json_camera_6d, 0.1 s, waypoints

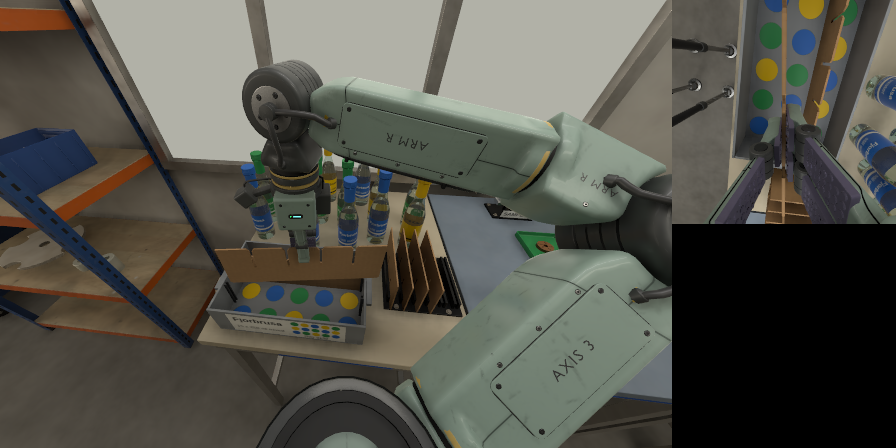R -58 51 404, -2 74 67, -6 -67 74, 2. Base. Head 6 42. Camera 507, 0 -74 -67
{"arm": {"position": [-0.058, 0.051, 0.404], "rotation": [-0.998, 0.023, -0.060, -0.060, -0.674, 0.737], "gripper": 0.002}, "base": [0.000, 0.000, 0.000], "head": [0.106, 0.735]}

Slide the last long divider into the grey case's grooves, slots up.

{"arm": {"position": [-0.091, 0.065, 0.409], "rotation": [-0.995, -0.088, 0.050, 0.097, -0.671, 0.735], "gripper": 0.000}, "base": [0.000, 0.000, 0.000], "head": [0.091, 0.724]}
